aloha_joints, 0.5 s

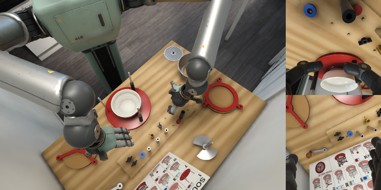R joints 126 9 -124 76 -72 41 64, 604 -77 284, 0 0 -100, 0 100 0, 126, tips 0 -75 145, 23 74 147, 0 74 147, -23 74 147. L joints 113 45 -125 101 -64 30 -73, 490 229 128, -21 -25 -95, 78 -63 -1, 32, tips 0 26 129, 23 -103 129, 0 -24 130, -23 -102 129. Torso joints 778. Base. Camera 745 38 873, -42 10 -90, 37 92 -7
[1.964, 0.781, -2.173, 1.767, -1.122, 0.528, -1.280, 0.25, 0.000, 0.026, 0.129, 0.023, -0.103, 0.129, 0.000, -0.024, 0.130, -0.023, -0.102, 0.129, 2.194, 0.149, -2.157, 1.328, -1.257, 0.708, 1.110, 1.00, 0.000, -0.075, 0.145, 0.023, 0.074, 0.147, 0.000, 0.074, 0.147, -0.023, 0.074, 0.147, 0.778, 0.000, 0.000, 0.000]

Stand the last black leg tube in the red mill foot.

[1.917, 0.816, -2.160, 1.628, -1.103, 0.449, -1.100, 0.26, 0.000, 0.025, 0.128, 0.023, -0.103, 0.130, 0.000, -0.024, 0.130, -0.023, -0.102, 0.129, 2.194, 0.150, -2.157, 1.329, -1.257, 0.708, 1.110, 1.00, 0.000, -0.075, 0.145, 0.023, 0.074, 0.147, 0.000, 0.074, 0.147, -0.023, 0.074, 0.147, 0.778, 0.000, 0.000, 0.000]
